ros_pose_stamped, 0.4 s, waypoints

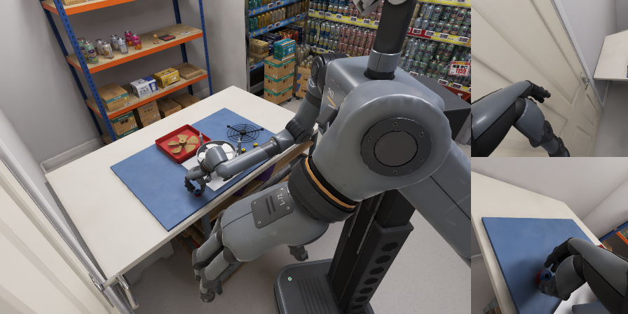R 567 -263 47, 1 1 -100, 91 -42 0, 26, tips 17 25 124, 25 68 125, 6 68 124, -13 40 67. L 429 416 615, 0 0 -100, -100 0 0, 96, tips 17 13 122, 29 -106 123, 6 -107 125, -18 -107 121. Base. Camera 459 601 946, -6 -76 -65, -99 12 -5
right_pose: {position: {x: 0.5669, y: -0.2633, z: 0.0473}, orientation: {x: -0.844, y: -0.536, z: -0.006, w: 0.003}}
right_gripper: {position: 0.0264}
right_thumb: {thumb_x: 0.0167, thumb_y: 0.0254, thumb_z: 0.1236}
right_index: {index_x: 0.0254, index_y: 0.0682, index_z: 0.1245}
right_middle: {middle_x: 0.0056, middle_y: 0.0685, middle_z: 0.1241}
right_ring: {ring_x: -0.0131, ring_y: 0.0404, ring_z: 0.0667}
left_pose: {position: {x: 0.4291, y: 0.4162, z: 0.6155}, orientation: {x: 0.707, y: -0.707, z: 0.000, w: 0.000}}
left_gripper: {position: 0.0960}
left_thumb: {thumb_x: 0.0169, thumb_y: 0.0127, thumb_z: 0.1219}
left_index: {index_x: 0.0291, index_y: -0.1060, index_z: 0.1235}
left_middle: {middle_x: 0.0056, middle_y: -0.1069, middle_z: 0.1246}
left_ring: {ring_x: -0.0180, ring_y: -0.1070, ring_z: 0.1210}
base: {forward: 0.0000, left: 0.0000, turn_left: 0.000}

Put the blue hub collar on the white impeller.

right_pose: {position: {x: 0.5671, y: -0.2635, z: 0.0413}, orientation: {x: -0.844, y: -0.536, z: -0.007, w: 0.003}}
right_gripper: {position: 0.0047}
right_thumb: {thumb_x: 0.0167, thumb_y: 0.0295, thumb_z: 0.1237}
right_index: {index_x: 0.0251, index_y: 0.0641, index_z: 0.1246}
right_middle: {middle_x: 0.0056, middle_y: 0.0668, middle_z: 0.1243}
right_ring: {ring_x: -0.0134, ring_y: 0.0406, ring_z: 0.0667}
left_pose: {position: {x: 0.4292, y: 0.4162, z: 0.6154}, orientation: {x: 0.707, y: -0.707, z: 0.000, w: 0.000}}
